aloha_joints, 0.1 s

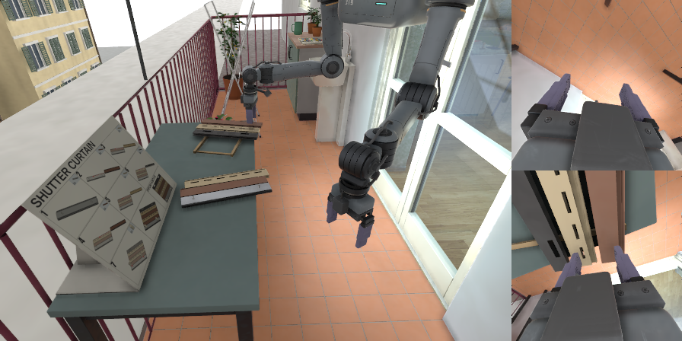R joints -10 -8 35 102 -10 -89 16, 303 -416 69, 0 1 -100, -67 -74 -1, 63. L joints 12 5 21 77 -12 -90 -9, 480 401 90, 0 0 -100, 0 -100 0, 94. Torso joints 630. Base. Camera 946 777 639, -41 -74 -54, -87 50 -3
[0.210, 0.081, 0.366, 1.347, -0.214, -1.572, -0.161, 1.00, -0.182, -0.139, 0.616, 1.780, -0.174, -1.553, 0.276, 0.67, 0.630, 0.000, 0.000, 0.000]

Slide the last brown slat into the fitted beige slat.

[0.210, 0.082, 0.366, 1.347, -0.214, -1.573, -0.160, 1.00, -0.157, -0.126, 0.696, 1.732, -0.191, -1.528, 0.224, 0.67, 0.630, 0.000, 0.000, 0.000]
